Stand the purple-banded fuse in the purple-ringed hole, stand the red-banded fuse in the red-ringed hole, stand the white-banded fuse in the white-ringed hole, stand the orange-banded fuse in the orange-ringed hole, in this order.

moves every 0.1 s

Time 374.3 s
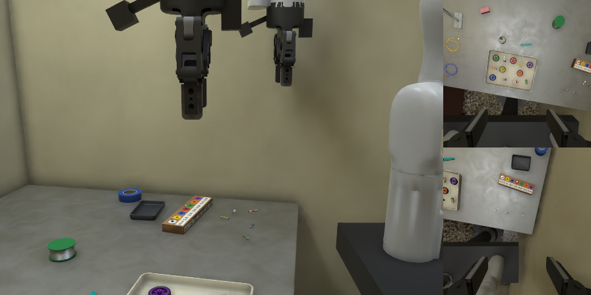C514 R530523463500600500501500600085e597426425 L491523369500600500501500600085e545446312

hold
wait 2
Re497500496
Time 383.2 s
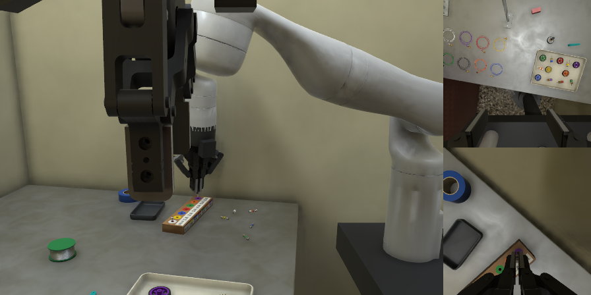C514 R483585481493599512587500549003e498500393 L491523309500600500501500600085e562430278

hold
hold
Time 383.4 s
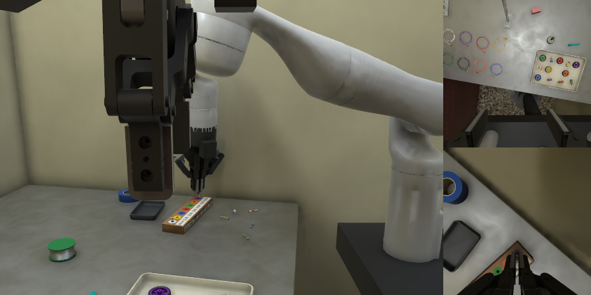C514 R484585481493599512587500549003e497500393 L491523309500600500501500600085e562430278

hold
R500501500
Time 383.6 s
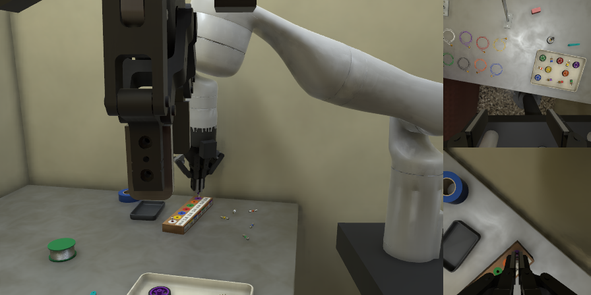C514 R484585481493599512587500549003e497500393 L491523309500600500501500600085e562430278

R499502500
R500504499
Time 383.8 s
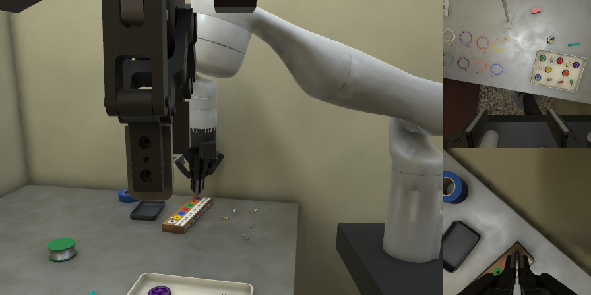C514 R483586481493599512587500549003e497500393 L491523309500600500501500600085e562430278

R500505500
R500506500
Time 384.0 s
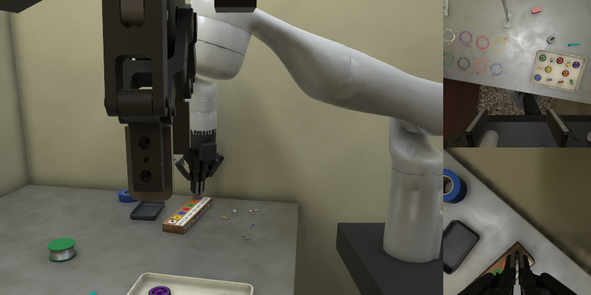C514 R483587481493599512587500549003e497501393 L491523309500600500501500600085e562430278

R500506500
R500504500
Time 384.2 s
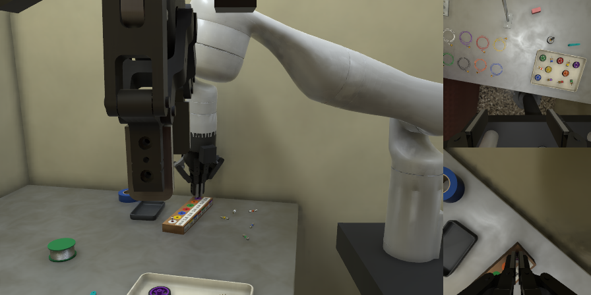C514 R484588481494599512587500549003e497502393 L491523309500600500501500600085e562430278

hold
R500500500
hold
R500500500500500500508
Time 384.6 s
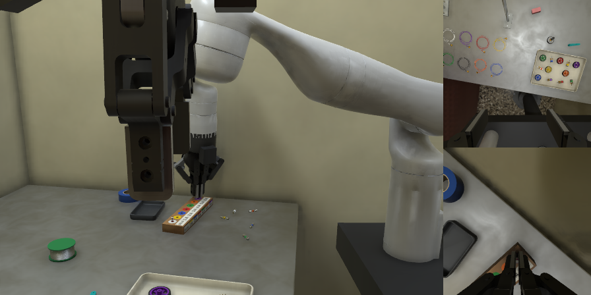C514 R484588481493599512587500549003e497502393 L491523309500600500501500600085e562430278

hold
hold
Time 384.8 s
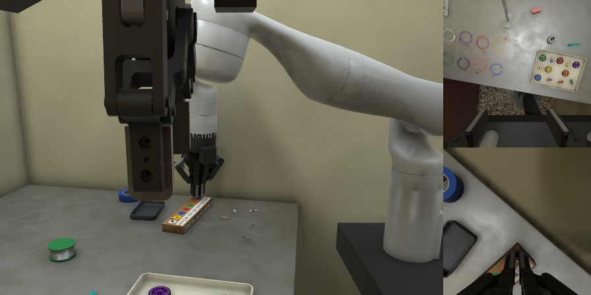C514 R484588481493599512587500549005e497502393 L491523309500600500501500600085e562430278

hold
hold
hold
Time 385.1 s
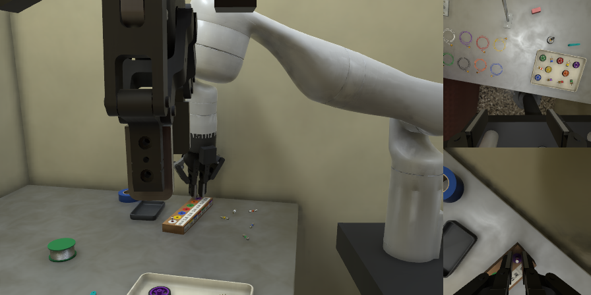C514 R484588481493599512587500549014e497502393 L491523309500600500501500600085e562430278

R500493500
R499486499500499500500
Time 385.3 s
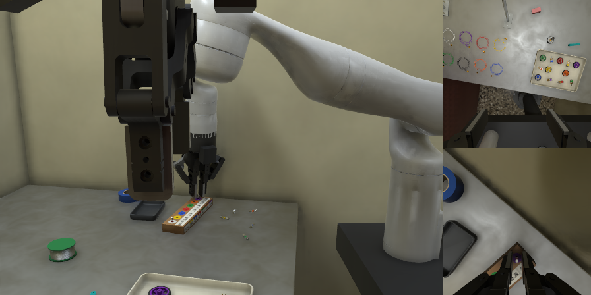C514 R484587481494599512587500549014e497502393 L491523309500600500501500600085e562430278

R498483495500491500500
R498486490499482499500
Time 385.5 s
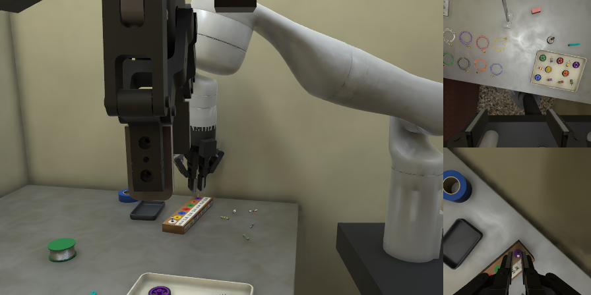C514 R483584480493599512584500554014e498498393 L491523309500600500501500600085e562430278

R496489487499476499500e509478499
R495492486499473499500
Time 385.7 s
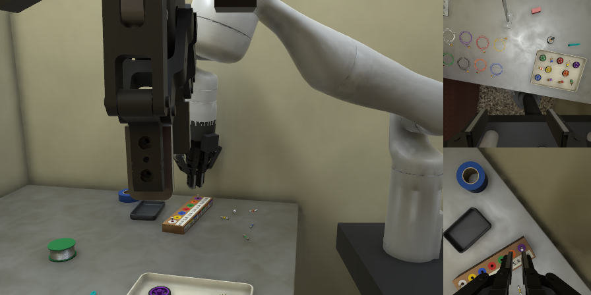C514 R482581477491599509573500569014e500494392 L491523309500600500501500600085e562430278

R495495485499472499500
R496496485499472498500
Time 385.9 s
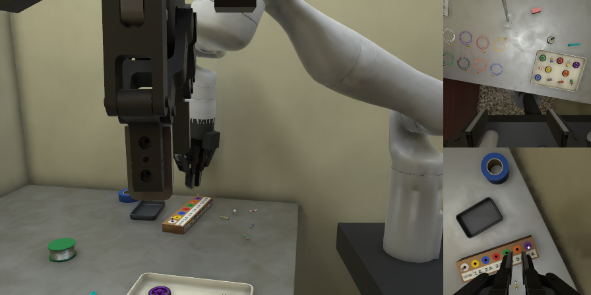C514 R481580474490599507556500583014e502490392 L491523309500600500501500600085e562430278

R496497484499471498500
R495497485499471498500
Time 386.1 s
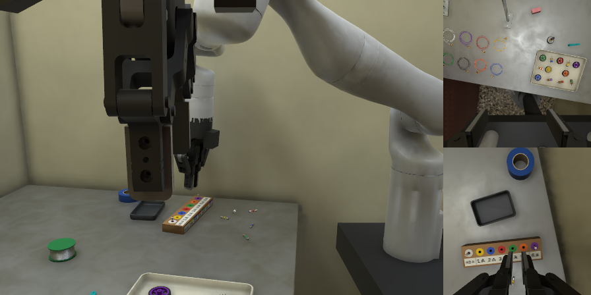C514 R480579470490599504536500593014e504487391 L491523309500600500501500600085e562430278

R495499485499471498500
R495499484500470498500
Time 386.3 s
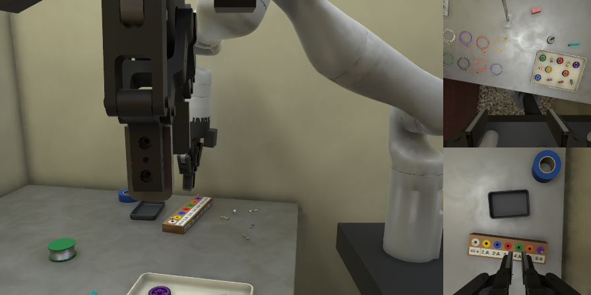C514 R479579467492600501514500599014e505485391 L491523309500600500501500600085e562430278

R495499484500470498500
R495501484500471498500
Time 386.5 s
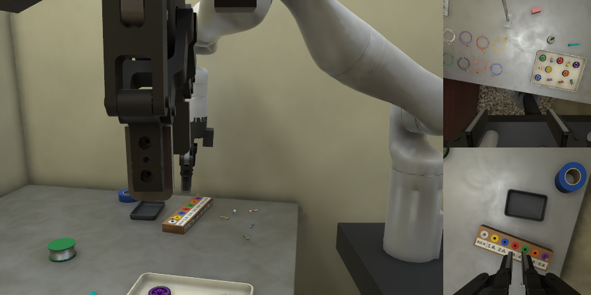C514 R478579463493600499490500600014e506483390 L491523309500600500501500600085e562430278

R494501485500471498500
R495501483501470498500
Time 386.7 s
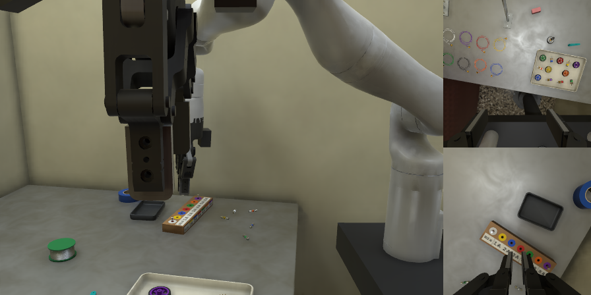C514 R477579460495600498468500595014e507482389 L491523309500600500501500600085e562430278

R495502484501470499500
R495503484501471499500
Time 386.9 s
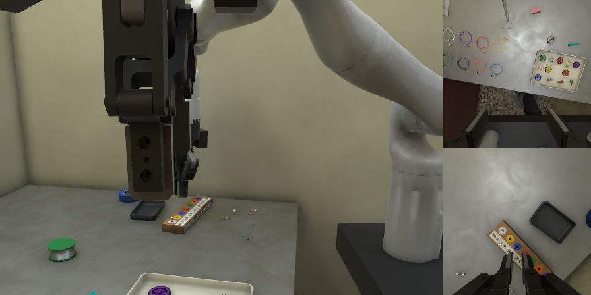C514 R476579456496600498447500585014e509481388 L491523309500600500501500600085e562430278

R495504485501471498500
R495504483501470498500
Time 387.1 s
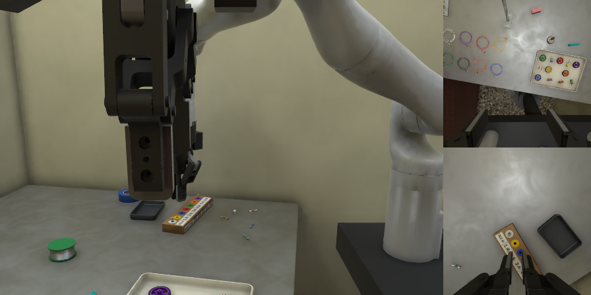C514 R475580453498600498429500570014e510480386 L491523309500600500501500600085e562430278

R495506484501470499500
R495508484502471500500
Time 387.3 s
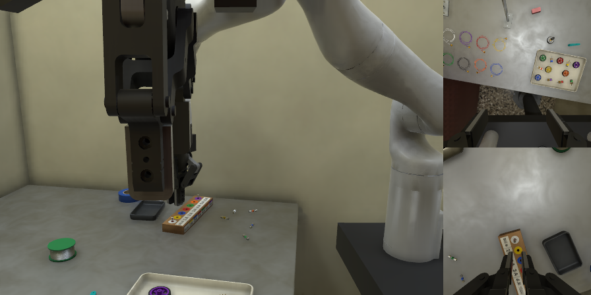C514 R473581449499600498414500552014e511479385 L491523309500600500501500600085e562430278

R496511488502477500500e505498494
R497512490501483499500
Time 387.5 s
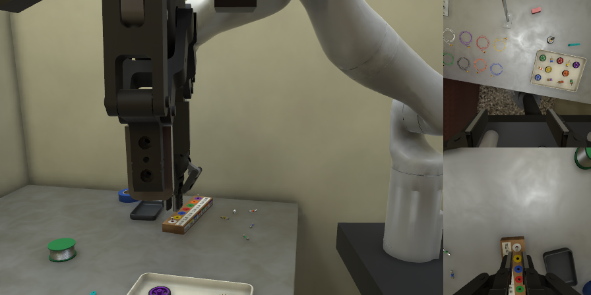C514 R473583447500600500407500538014e513479383 L491523309500600500501500600085e562430278

R499508495500491500500
hold
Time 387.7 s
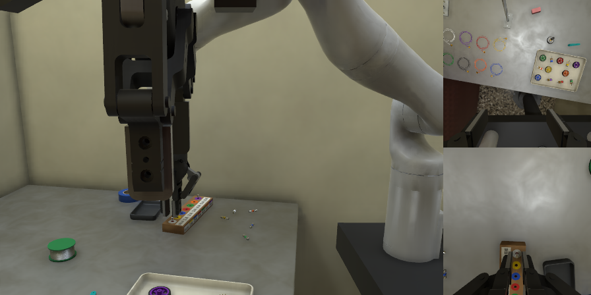C514 R472586445500600500404500526014e512479383 L491523309500600500501500600085e562430278

hold
hold
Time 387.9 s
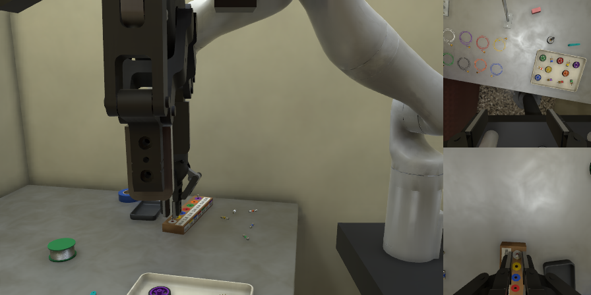C514 R472586445500600500404500526014e513479383 L491523309500600500501500600085e562430278

R500504501
R500507501
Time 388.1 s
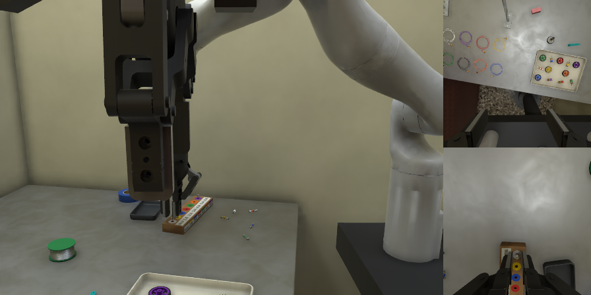C514 R472586445500600500404500527014e512480383 L491523309500600500501500600085e562430278

R500507500
R500504500
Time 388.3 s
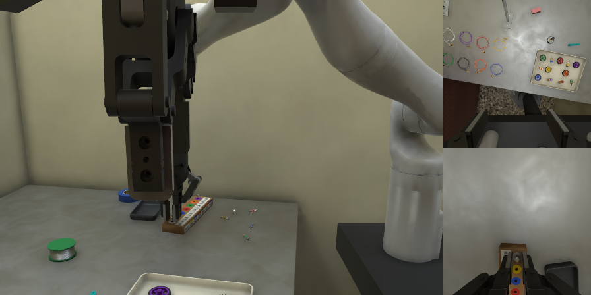C514 R472588445500600500404500527014e512481383 L491523309500600500501500600085e562430278

R500503500
hold
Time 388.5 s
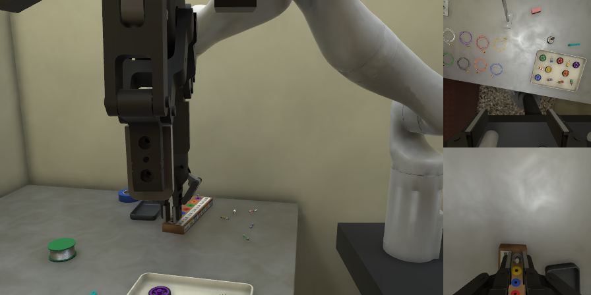C514 R472589445500600500404500527014e512481383 L491523309500600500501500600085e562430278

hold
R500500500500500500492
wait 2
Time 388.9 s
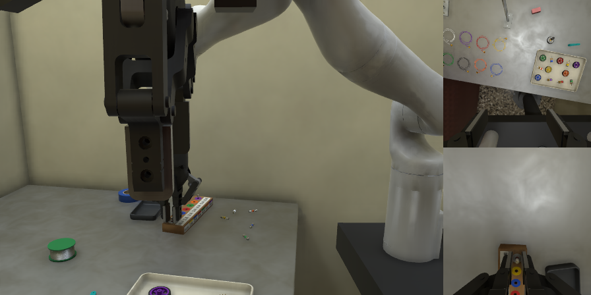C514 R472589445500600500404500527014e512481383 L491523309500600500501500600085e562430278

hold
hold
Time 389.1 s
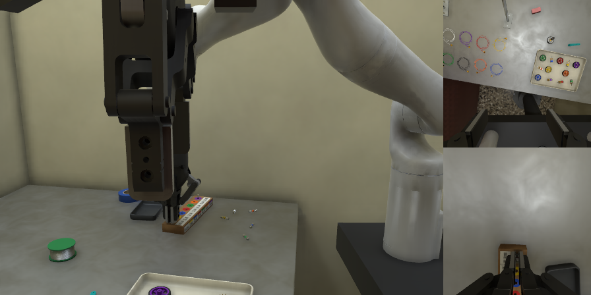C514 R472589445500600500404500527004e512481383 L491523309500600500501500600085e562430278

hold
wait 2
R500497500
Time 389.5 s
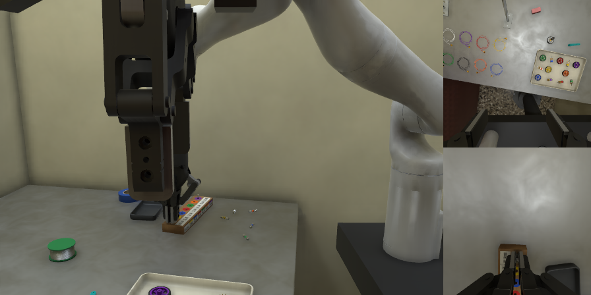C514 R472589445500600500404500527004e512481383 L491523309500600500501500600085e562430278

R500493500
R499490500
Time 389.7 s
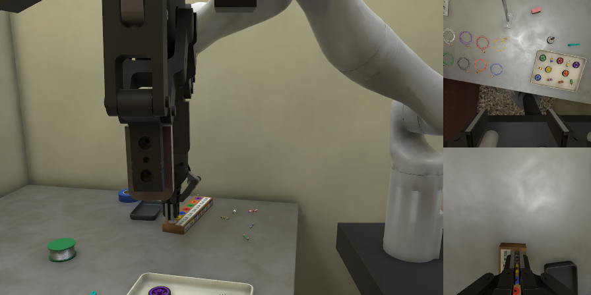C514 R472587445500600500404500527004e512480383 L491523309500600500501500600085e562430278

R500490502
R504491510
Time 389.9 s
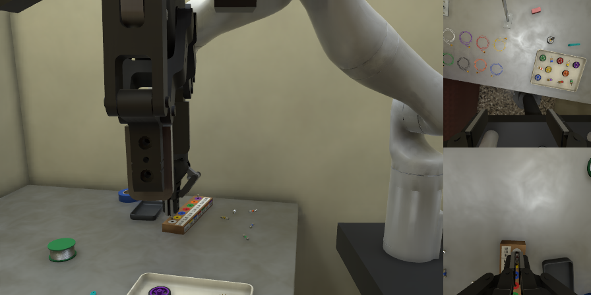C514 R472584446500600500404500527004e513479383 L491523309500600500501500600085e562430278

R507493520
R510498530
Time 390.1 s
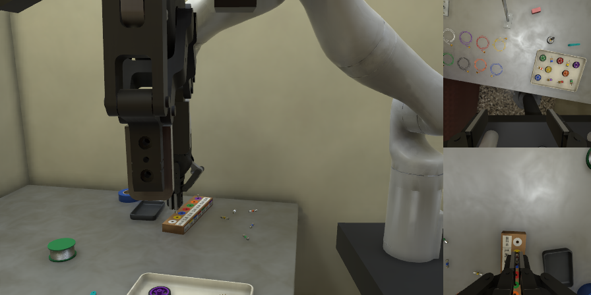C514 R474583451500600500404500527004e512478386 L491523309500600500501500600085e562430278

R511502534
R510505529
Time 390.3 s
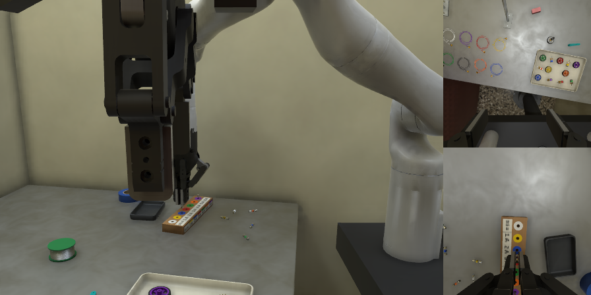C514 R476584457500600500404500527004e509478391 L491523309500600500501500600085e562430278

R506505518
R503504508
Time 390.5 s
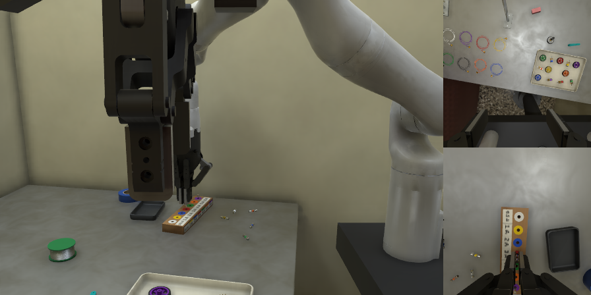C514 R478585462500600499404500527004e507478394 L491523309500600500501500600085e562430278

hold
hold
hold
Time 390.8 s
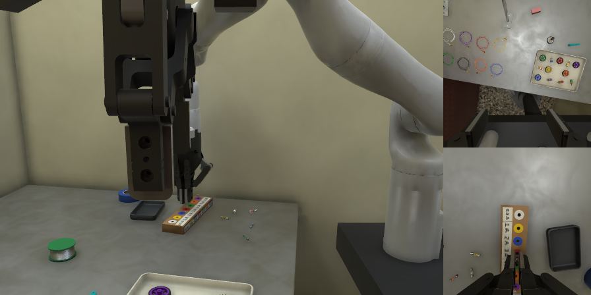C514 R478585462500600499404500527004e507478395 L491523309500600500501500600085e562430278

R500501499
R499502498
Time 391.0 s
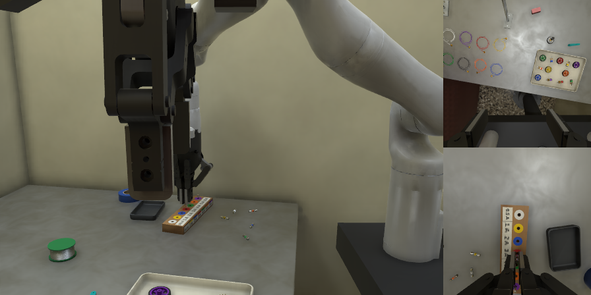C514 R478585462500600500404500527004e507478394 L491523309500600500501500600085e562430278

R499502498
R500502499501498500500
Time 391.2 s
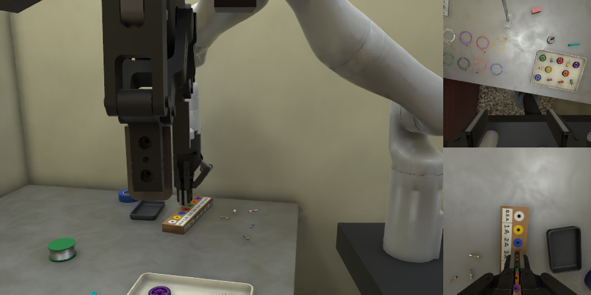C514 R478586461500600500404500527004e507478394 L491523309500600500501500600085e562430278

R500503500501492500500
R501504500499487500500
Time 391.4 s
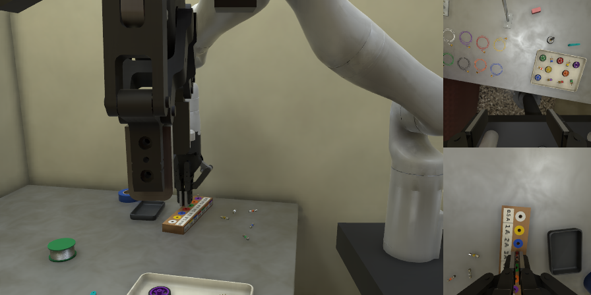C514 R478586461500600501402500521004e507479394 L491523309500600500501500600085e562430278

R501505502493491501500
R501505503488497502500
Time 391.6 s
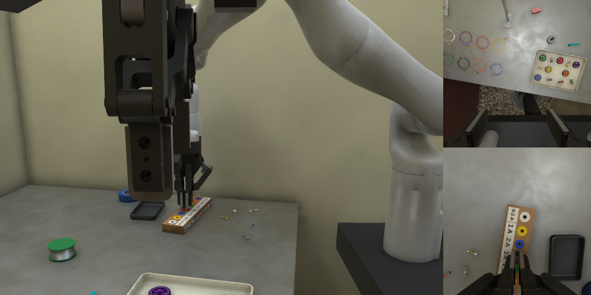C514 R478588462500600496401500514004e506478398 L491523308500600500501500600085e562430278

R500503503491499501500
L500500500
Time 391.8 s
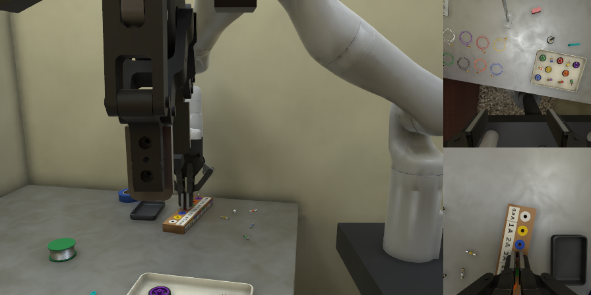C514 R478588462499599489401500513004e504477404 L491523309500600500501500600085e562430278

hold
R500500500
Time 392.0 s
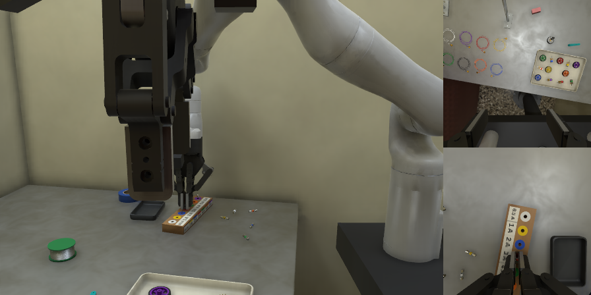C514 R478588462499599488401500513004e504477404 L491523309500600500501500600085e562430278

hold
R500500500500500500508
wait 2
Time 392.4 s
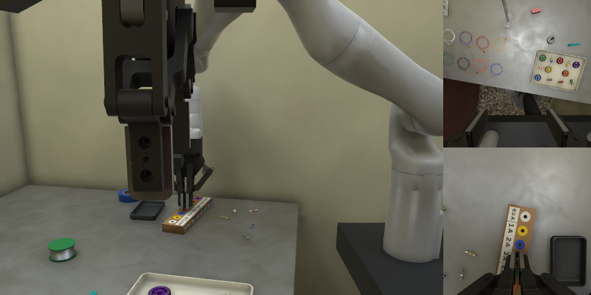C514 R478588462499599488401500513004e504477404 L491523309500600500501500600085e562430278

hold
hold
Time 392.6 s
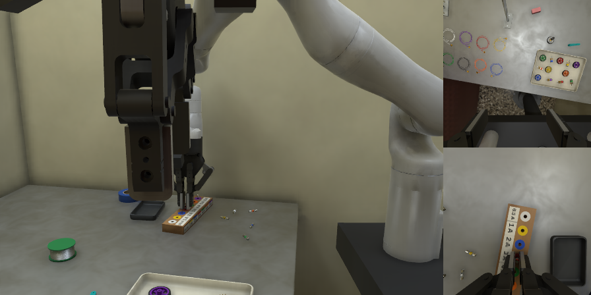C514 R478588462499599488401500513012e504477404 L491523309500600500501500600085e562430278

hold
hold
hold
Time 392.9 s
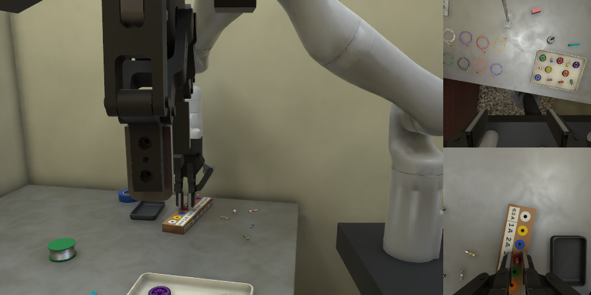C514 R478588462499599488401500513014e504477404 L491523309500600500501500600085e562430278

R500494500
R501488500501500500500e507490498
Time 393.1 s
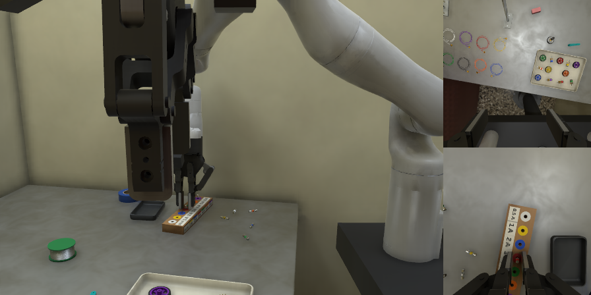C514 R478588462499599488401500513014e504476404 L491523309500600500501500600085e562430278

R506486501508501499500
R514490501516502498500
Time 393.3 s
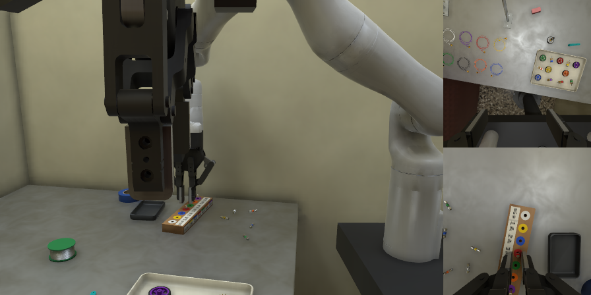C514 R479584463499600493401500513014e507474401 L491523309500600500501500600085e562430278

R519494501523502497500
R523498504528502495500
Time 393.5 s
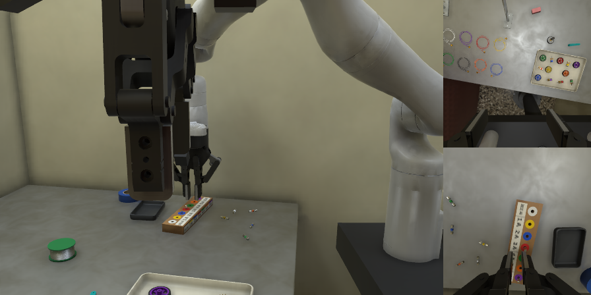C514 R482583463500600504401500515014e512476388 L491523309500600500501500600085e562430278

R524501503530502494500
R525503504531503495500
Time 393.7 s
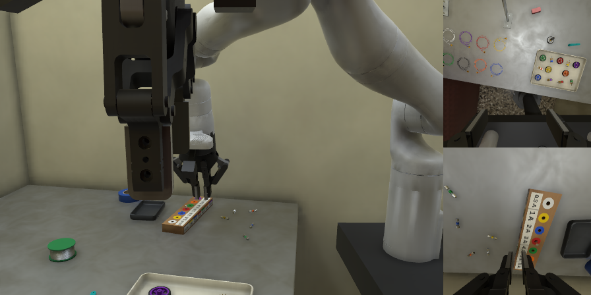C514 R489583464506595531401500517014e517485371 L491523309500600500501500600085e562430278

R525506504532503494500
R525507504532502494500
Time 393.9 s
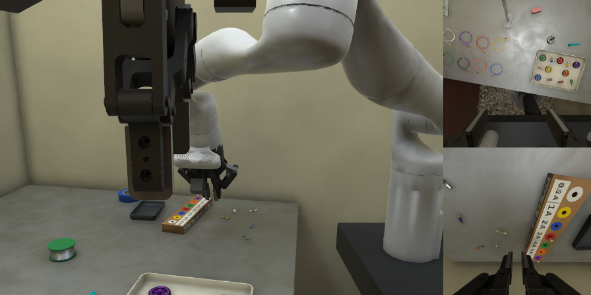C514 R493584464509588546402500519014e524500356 L491523309500600500501500600085e562430278

R524509504530502494500
R522511505528502494500
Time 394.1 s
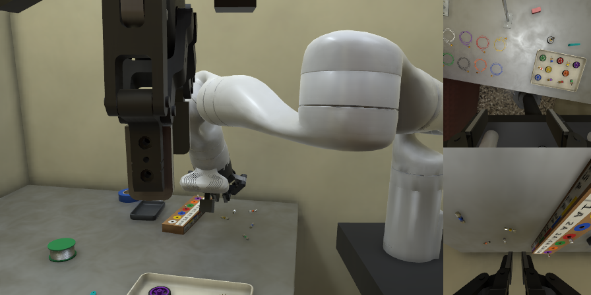C514 R499586465514571569402500521014e531520345 L491523309500600500501500600085e562430278

R516513504522502495500
R512512503515501496500
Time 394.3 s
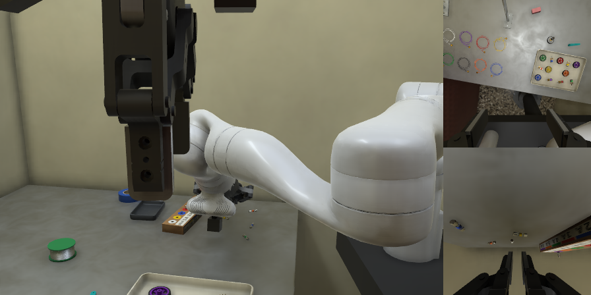C514 R503589466518557580402500522014e538539341 L491523309500600500501500600085e562430278

R506507502508501498500
R502503501
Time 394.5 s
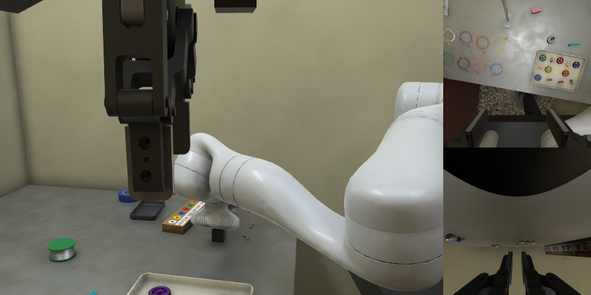C514 R505591466519551584403499523014e541547340 L491523309500600500501500600085e562430278

hold
hold
